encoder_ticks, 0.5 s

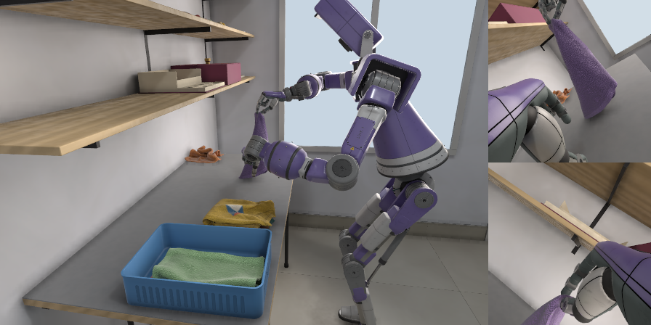R joints 105 63 -91 139 8 -61 84, 509 -118 328, 59 16 -79, 76 21 61, 0, tips 14 41 123, 20 56 125, 7 45 62, -10 43 56. L joints 44 36 -18 96 89 -64 -55, 501 126 142, 15 -39 -91, -33 84 -42, 31, tips 15 -15 124, 15 -79 125, 6 -43 75, -10 -40 67. Torso joints 454. Base. Camera 262 1302 569, 21 -92 -32, -98 -21 -3
3246,2767,1018,3633,2141,1350,3001,0,14,41,123,20,56,125,7,45,62,-10,43,56,2547,2455,1846,3141,3059,1316,1418,31,15,-15,124,15,-79,125,6,-43,75,-10,-40,67,454,0,0,2048

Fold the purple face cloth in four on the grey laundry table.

3246,2767,1023,3634,2139,1347,3004,0,18,56,117,20,38,117,7,45,63,-10,42,56,2550,2454,1846,3135,3067,1310,1405,32,15,-15,124,15,-79,125,6,-43,75,-10,-40,67,454,0,0,2048
